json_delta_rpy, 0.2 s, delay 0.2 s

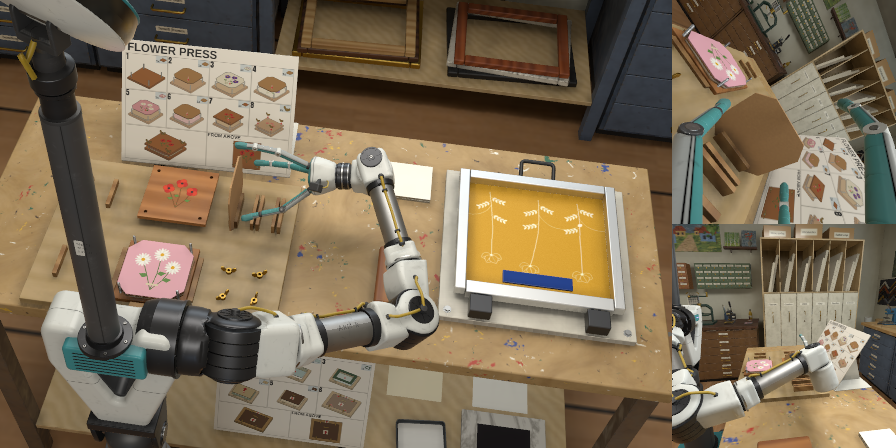R 586 -132 157, -1 98 -17, 86 9 49, 175, tips 0 -96 200, 83 48 200, -83 48 200. Base. Camera -742 -410 1695, 62 3 -78, 12 -99 6

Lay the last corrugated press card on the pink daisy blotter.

{"arm": {"position": {"x": -0.8, "y": 6.0, "z": -19.2}, "rotation": {"roll": 0.6, "pitch": -0.1, "yaw": 0.0}}}
